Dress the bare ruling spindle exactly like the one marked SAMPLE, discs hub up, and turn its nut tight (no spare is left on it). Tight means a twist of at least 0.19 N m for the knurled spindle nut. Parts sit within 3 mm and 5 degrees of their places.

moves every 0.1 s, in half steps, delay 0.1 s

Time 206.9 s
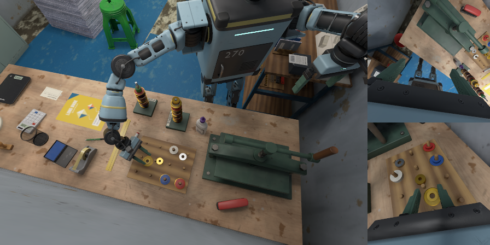C565 R453737307564570469455500411041e435655387 L604631340500600500402500480110e658611384

R500500500
R500504500
R499518498
R499536498
R501544497
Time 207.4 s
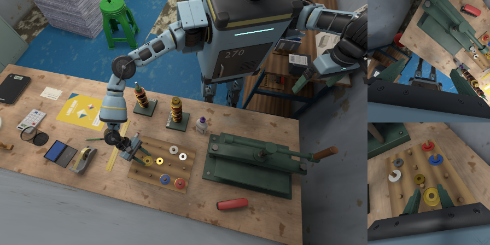C565 R452739307563571468455500411041e436656386 L604631340500600500402500480110e658611384

R501540497499500503500
R502524499
hold
hold
R500500500500500500480
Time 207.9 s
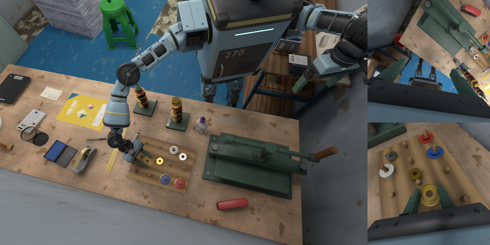C565 R453747307563571468455499411041e439661383 L604631340500600500402500480110e658611384

hold
R500500500
hold
R500496500
R500474500
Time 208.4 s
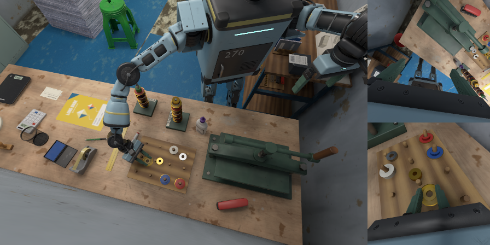C565 R453747307563571468455499411031e439661383 L604631340500600500402500480110e658611384

R501448502
R498424511
R499410524501496497500
R495414549501490497500
R493428571501484497500
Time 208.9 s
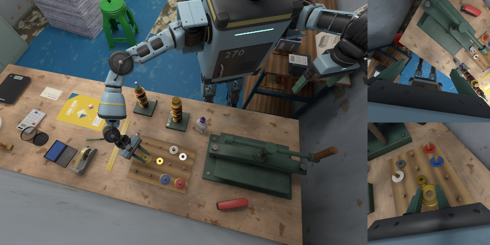C565 R452729310563571469456499410031e430651396 L604631340500600500402500480110e658611384

R492434585500482500500
R491436587500482500500
R491436587502482499500e479504590
R491438587501480497500e488512580
R491436587501480497500e493514576
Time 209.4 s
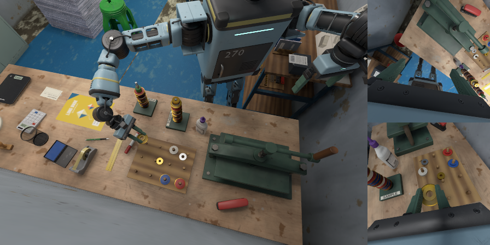C565 R450713330566571478469499405031e424650416 L604631340500600500402500480110e658611384

R489436588502482499500
R489436588500482500500
R491436587499480498500
R491438589501480497500e505506558
R490444592502480499500e507508557
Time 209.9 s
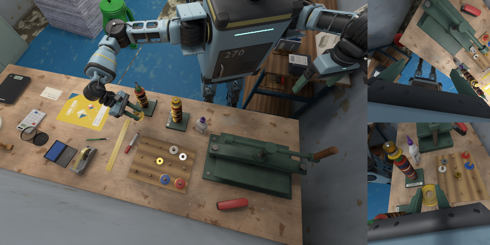C565 R447696354569571489485499401031e424652436 L604631341500600500402500480110e658611384

R487454595502482499500e511506562
R485466602502486499500e516504569
R486480604e522492579
R487490601e526466584
R489498583e524456568
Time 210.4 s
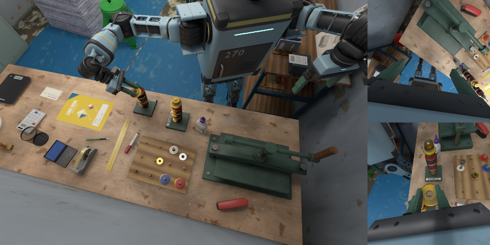C565 R443686380570572498497499400031e428654455 L604631340500600500402500480110e658611384

R491502559e520472546
R495502532
hold
hold
hold
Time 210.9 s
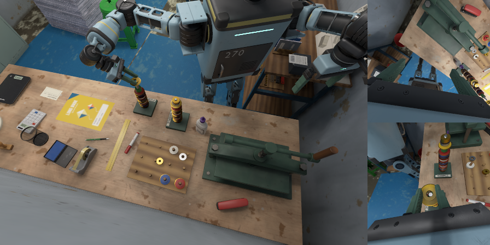C565 R441686393570571498498500400031e432648466 L604631340500600500402500480110e658611384

R500512500
R500522500
R500528500
R500528500
R500528500
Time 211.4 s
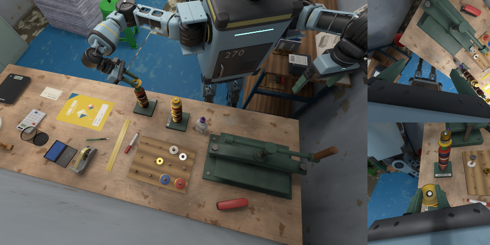C565 R441690393571571499498500400031e432648466 L604631340500600500402500480110e658611384

R500526500
R502524499
R500524500500500500514
R500516500500500500511
hold
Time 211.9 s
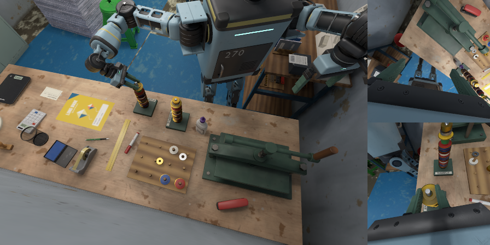C565 R441697393571571498498500400033e432650466 L604631340500600500402500480110e658611384

hold
hold
hold
R487486501
R474476499500500500507
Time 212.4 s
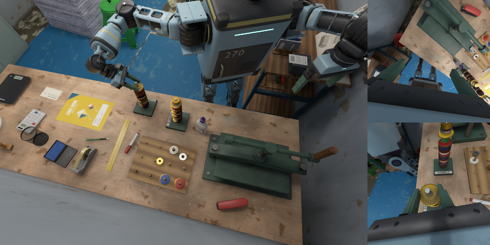C565 R441697393571571499498500400042e432650466 L604631340500600500402500480110e658611384

R455488489
R444508472
R461524438e474512433
R489532410
R512538397
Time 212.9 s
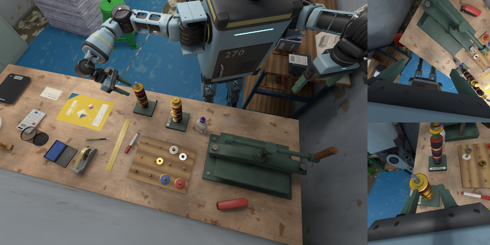C565 R431698384571570498498500400049e428650456 L603631341500600500402500480110e658611384

R530540399
R548540407498502501500
R560542415
R571544423
R579544431501502502500
